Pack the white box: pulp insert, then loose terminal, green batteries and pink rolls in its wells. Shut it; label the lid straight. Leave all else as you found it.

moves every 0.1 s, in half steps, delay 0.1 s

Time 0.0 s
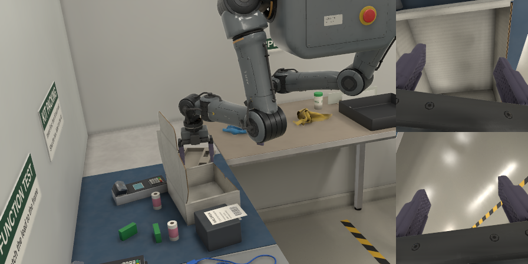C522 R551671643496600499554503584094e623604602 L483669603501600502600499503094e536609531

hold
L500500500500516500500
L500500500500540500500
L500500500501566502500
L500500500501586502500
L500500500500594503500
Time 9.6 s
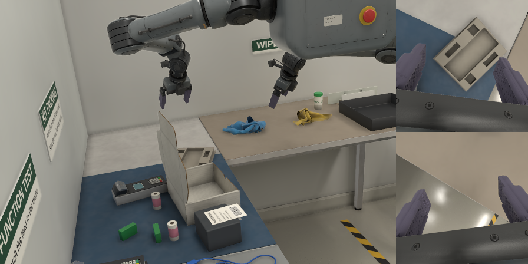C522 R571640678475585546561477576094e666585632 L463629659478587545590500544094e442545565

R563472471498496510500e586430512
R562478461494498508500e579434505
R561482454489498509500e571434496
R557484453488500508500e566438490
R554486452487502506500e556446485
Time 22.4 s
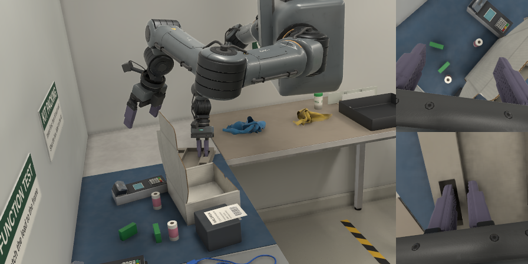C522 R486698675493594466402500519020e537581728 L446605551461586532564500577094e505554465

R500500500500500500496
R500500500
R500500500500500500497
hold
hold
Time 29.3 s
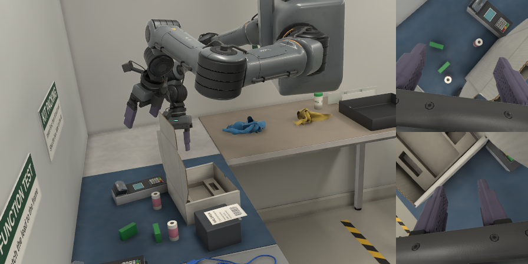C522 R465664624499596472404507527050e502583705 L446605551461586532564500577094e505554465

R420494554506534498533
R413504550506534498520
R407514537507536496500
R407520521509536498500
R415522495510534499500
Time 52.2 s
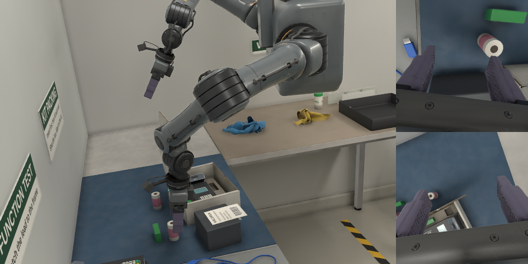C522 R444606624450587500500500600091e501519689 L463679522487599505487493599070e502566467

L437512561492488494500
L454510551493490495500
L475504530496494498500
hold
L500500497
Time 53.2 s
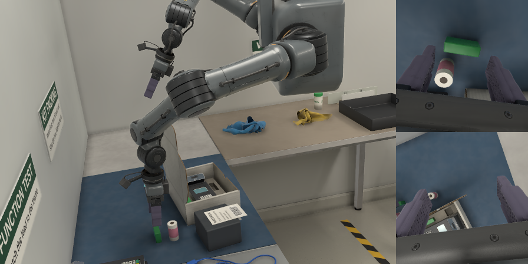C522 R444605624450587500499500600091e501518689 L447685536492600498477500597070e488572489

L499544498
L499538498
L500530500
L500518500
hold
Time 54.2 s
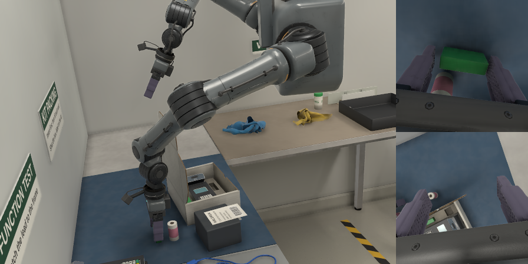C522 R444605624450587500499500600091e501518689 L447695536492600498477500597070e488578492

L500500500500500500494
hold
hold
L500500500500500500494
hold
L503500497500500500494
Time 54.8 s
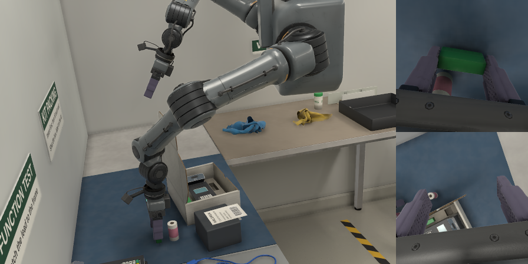C522 R444605624450587500499500600091e501518689 L447695536491600498477500597060e487578492

hold
L502500499500500500494
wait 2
L500478497
L502454496e501464483
L507432483501500502500
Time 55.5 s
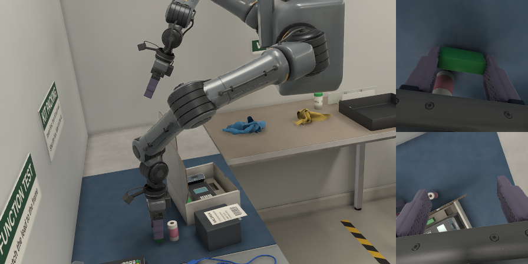C522 R444605624450587500499500600091e501518689 L448694536491600498477500597060e488577491

L519422464504500502500
L537426449505500503500
L555438441505500503500
L568454448507500505500
L581466458507498505500
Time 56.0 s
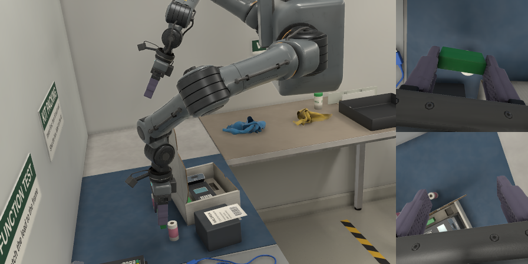C522 R444605624450587500499500600091e501518689 L457673524488599502477495597060e502564468

L592478475507496505500e572490434
L597486492505496503500e560492453
L595488517500496500500
L587486544496494495500
L569488567495494494500
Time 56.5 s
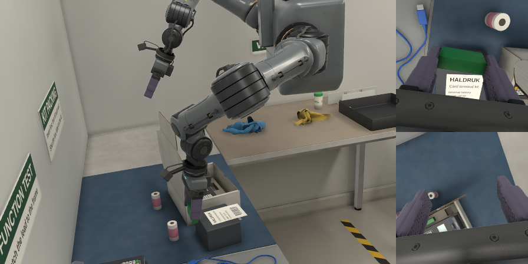C522 R444605624450587500499500600091e500518689 L481668521485599506474490596060e514562457

L551488583495496494500
L538492595495496494500e403500604
L528498601493496495500
L518504602
L511510603497498497500
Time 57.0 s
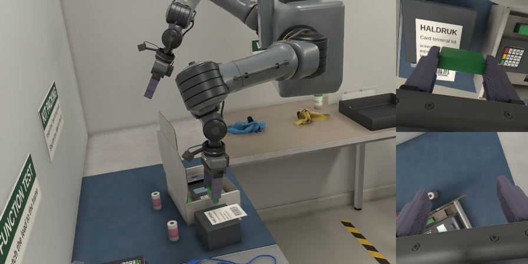C522 R444606624450587500500500600091e501519689 L495666544489599499470497595060e492563479

L506518601
L504522601
L502526599500500500500
L498530598499500498500e488526607
L497534596
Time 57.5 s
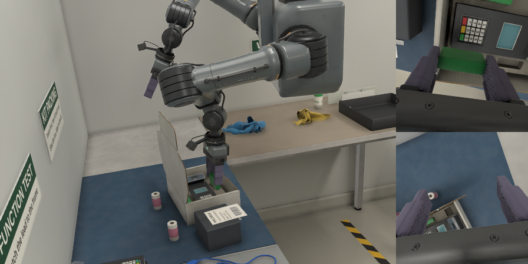C522 R444605624450587500500500600091e501519689 L496672572491600498469499595060e480571512

L495536595
L496540589
L495540582
L495540552
L497536521
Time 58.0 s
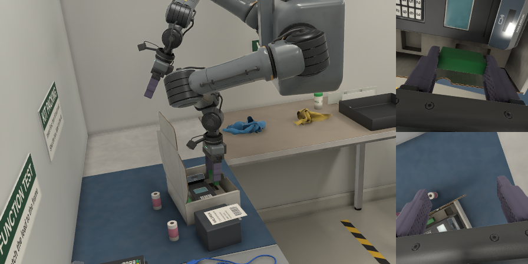C522 R444605624450587500500500600091e501518689 L495683598492600497469500595060e482581537

L498520501
L499504498
L500500500500498500500
hold
L500498500
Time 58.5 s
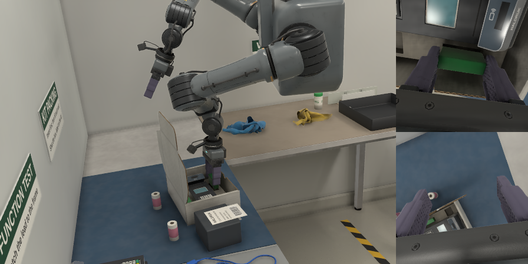C522 R444605624450587500499500600091e501518689 L495688601492600497468500595060e483584540

hold
L498498501
L498500501
L498502501
L498506501
L500506500
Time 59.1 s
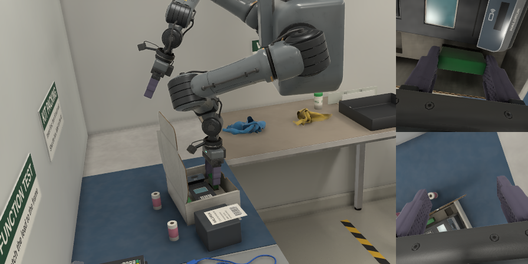C522 R444605624450587500499500600091e501518689 L495688601492600497468500595060e483584541

L500506500
L500506500
L500508500
L500514500
L500516500
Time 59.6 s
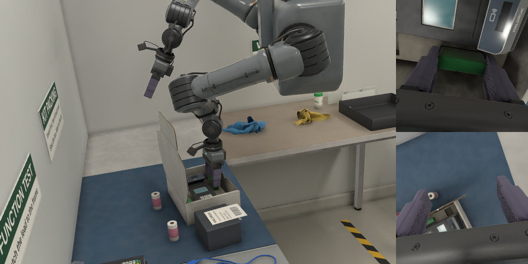C522 R444605624450587500499500600091e501518689 L495690601492600497468500595060e484586541

L500514500
L500510500
hold
L500500500
hold
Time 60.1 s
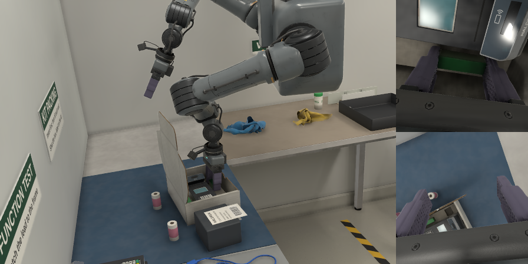C522 R444605624450587500499500600091e501518689 L495694601492600497468500595060e484588541

hold
L500500500500500500510
hold
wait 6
R493508492500490500500 L500474500e494480502
R488514486500478500500 L502448499
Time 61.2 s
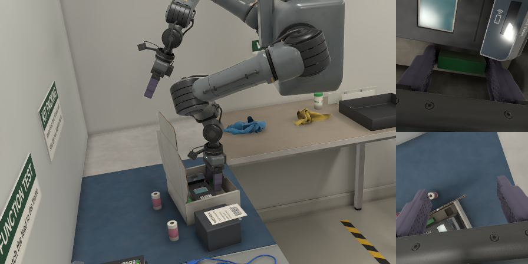C522 R444605624450587500499500600091e501518689 L495694601492600497468500595070e484588541

R487514485498470501500 L500430484499506498500
R490514485496466501500 L501422467496512498500e481442469
R490514485496464501500 L500418452497518500500e480414465
R490514485498464501489 L499422442497522497500e483410454
R490518482498464501500 L497424436497524497500
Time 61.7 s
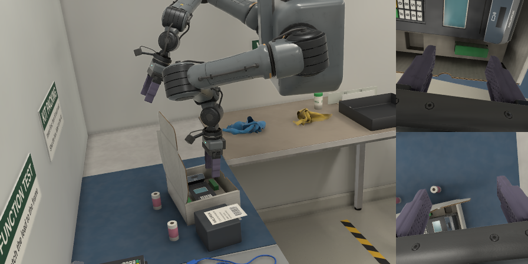C522 R441609620452586484471502596091e501524695 L495675595491600497476501597070e480572535

R487520482496464501468 L497426433497524497500
R480530475496464501500 L494426433497524497500e504424435
R472540468496464501460 L490428431497522500500e511408437
R470546463496462501470 L486432427498522501500e519420425
R471548464496464501500 L483436427500520500500e527440410
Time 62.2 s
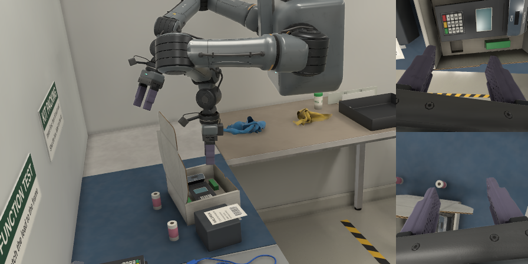C522 R435618612461585464437504578051e498534697 L493652574492600497501503600070e481546512

R478544469496464501500 L476442425501520502500e536450402
R485534474496464501500 L468446424503518503500e545460397
R491526478494464502500 L459454424502516506500
R494526481494464502500 L452464422502516506500
R495526483496464501500 L448474420504514510500
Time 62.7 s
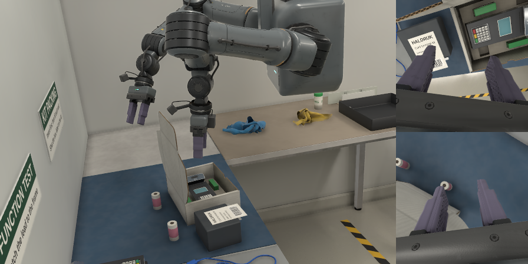C522 R430628605474583450416506554042e493540693 L486638555488599500517502599070e491537489

R498526480496464501500 L443480420506512516500
R501528480496466501500e481514472 L438490421507510520500
R501532480494466502500e479514468 L437504425508506525500
R503538479494464502500e478524466 L434526438509502532500
R509548476496464501500e478540469 L434546452509498532500
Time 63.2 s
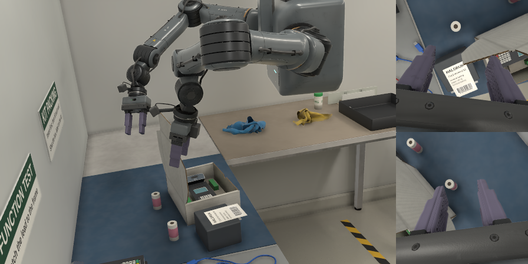C522 R430637599493580440402506519042e487547685 L468634531470595509527499596070e514544459

R515562471494464502500e477556465 L441552467507496529500
R521576466494464502500 L455546479504496523500
R526582466494466502500 L475526490503498513500
R529580466494466502500 L493508498
R529576469494466502500 L500502503
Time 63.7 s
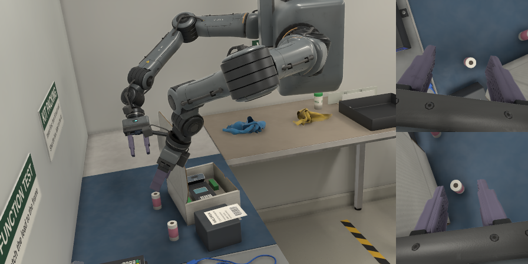C522 R435656590514576437401504484042e481562672 L456645524452587512525500597070e519553453

R529574472494466502500e491558444
R526568475495470504500e493556447
R523558477497476503500
R514532488498486501500
hold
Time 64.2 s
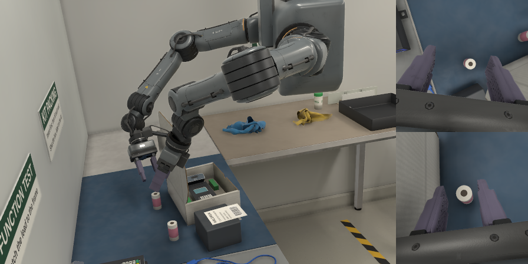C522 R443674583530574440410501457042e479574658 L456645524452587513525500597070e519553454

hold
R498500501
R500504497
R502520496
R503538495
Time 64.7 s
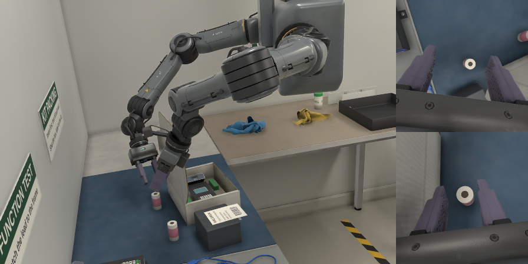C522 R443675583530574440410500456042e479576658 L456645524452587513525500597070e519553454

R506546492
R505546490
R503540492
R503532495
R500516497
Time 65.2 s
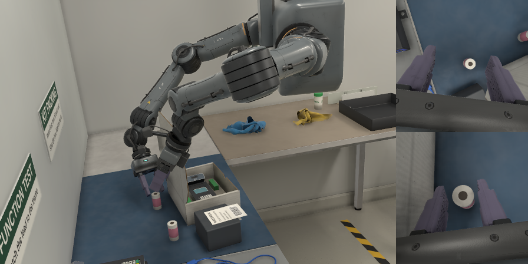C522 R444687581530574440410500456042e481585652 L456645524452587513525500597070e519553454

hold
R498500501
R500500500501500502494
hold
R500500500500500500494
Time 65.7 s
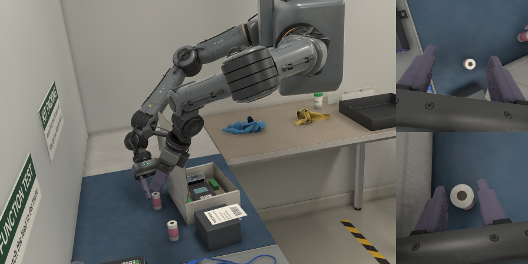C522 R444688581529574440410500456042e481585651 L456645524452587513525500597070e519553454

hold
R500500500500500500494
hold
R500500500500500500494
hold
R500500500500500500494
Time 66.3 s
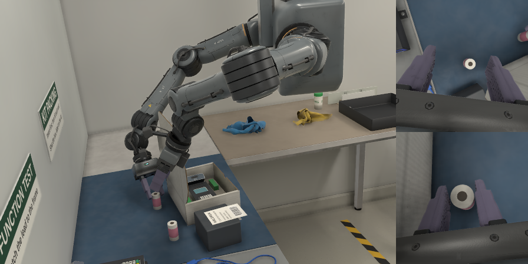C522 R444688581529574440410500456034e481585651 L456645524452587513525500597070e519553454

R500500500500500500494
hold
R500500500500500500494
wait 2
R495480504500502500500
R488460513498506501500
